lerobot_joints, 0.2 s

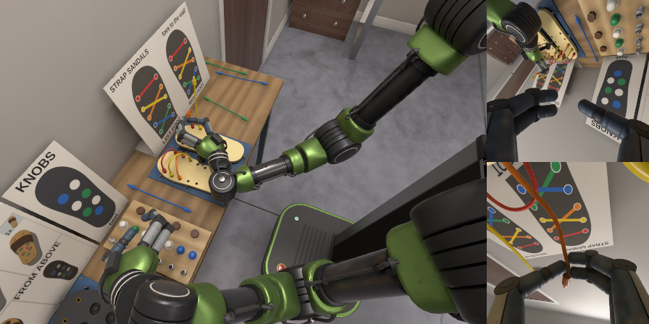R joints -43 18 72 -90 -100 26, 627 -22 990, 90 -32 28, 23 92 32, 1, tips 0 -10 130, 12 8 131, -12 8 131. L joints 32 11 131 30 -98 -118, 528 301 1083, 47 -71 -53, 62 69 -37, 26, tips 0 22 129, 12 -21 130, -12 -21 130. Torso joints 597. Base. Camera 303 363 1586, 16 -46 -87, -93 -37 3
{"right_j1.pos": -42.9, "right_j2.pos": 17.5, "right_j3.pos": 71.7, "right_j4.pos": -90.5, "right_j5.pos": -99.8, "right_j6.pos": 26.1, "right_grip.pos": 1, "right_thumb_x.pos": 0.0, "right_thumb_y.pos": -9.8, "right_thumb_z.pos": 130.0, "right_index_x.pos": 11.5, "right_index_y.pos": 8.2, "right_index_z.pos": 131.4, "right_middle_x.pos": -11.5, "right_middle_y.pos": 8.4, "right_middle_z.pos": 131.3, "left_j1.pos": 32.5, "left_j2.pos": 11.5, "left_j3.pos": 131.1, "left_j4.pos": 29.8, "left_j5.pos": -98.3, "left_j6.pos": -117.5, "left_grip.pos": 21, "left_thumb_x.pos": 0.0, "left_thumb_y.pos": 22.1, "left_thumb_z.pos": 129.4, "left_index_x.pos": 11.5, "left_index_y.pos": -21.4, "left_index_z.pos": 130.4, "left_middle_x.pos": -11.5, "left_middle_y.pos": -21.0, "left_middle_z.pos": 130.4, "t1.pos": 596.9, "forward.pos": 0.0, "left.pos": 0.0, "turn_left.pos": 0.0}

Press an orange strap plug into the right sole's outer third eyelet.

{"right_j1.pos": -42.6, "right_j2.pos": 17.9, "right_j3.pos": 77.1, "right_j4.pos": -75.6, "right_j5.pos": -101.6, "right_j6.pos": 37.4, "right_grip.pos": 0, "right_thumb_x.pos": 0.0, "right_thumb_y.pos": -2.9, "right_thumb_z.pos": 126.0, "right_index_x.pos": 11.5, "right_index_y.pos": 3.1, "right_index_z.pos": 128.3, "right_middle_x.pos": -11.5, "right_middle_y.pos": 3.4, "right_middle_z.pos": 128.3, "left_j1.pos": 32.4, "left_j2.pos": 11.5, "left_j3.pos": 131.1, "left_j4.pos": 29.8, "left_j5.pos": -98.3, "left_j6.pos": -117.5, "left_grip.pos": 21, "left_thumb_x.pos": 0.0, "left_thumb_y.pos": 22.5, "left_thumb_z.pos": 129.4, "left_index_x.pos": 11.5, "left_index_y.pos": -21.5, "left_index_z.pos": 130.5, "left_middle_x.pos": -11.5, "left_middle_y.pos": -20.9, "left_middle_z.pos": 130.2, "t1.pos": 596.9, "forward.pos": 0.0, "left.pos": 0.0, "turn_left.pos": 0.0}
